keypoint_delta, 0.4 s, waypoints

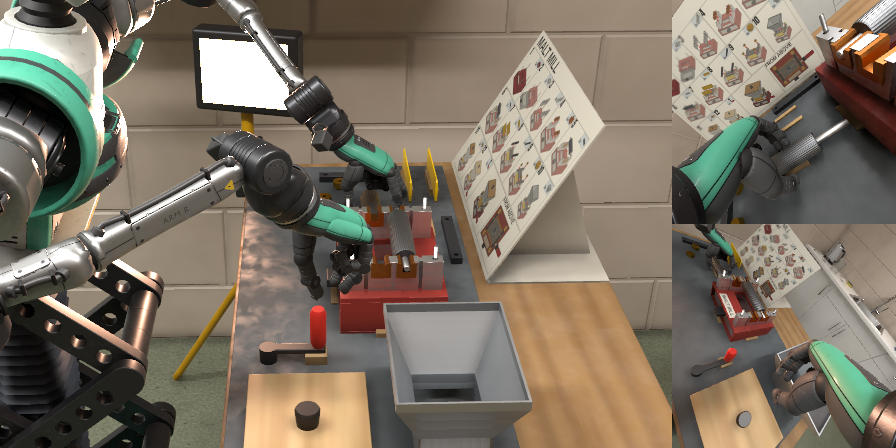R -7 656 1029, 0 100 0, 80 0 60, 18, tips 15 31 124, 23 63 125, 6 64 125, -10 40 66, -21 39 60. L 61 824 1521, -1 100 0, -100 -1 -4, 44, tips 15 -17 124, 23 -76 126, 7 -77 126, -10 -40 66, -21 -39 59. Base. Camera 858, 0 49 87, 100 0 0

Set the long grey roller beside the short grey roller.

R500499499496500498503500503t500501500m501500500r500500499l499500500 L500499500510500501489500500t500495500i500505500m500506500l500500500 B500500500
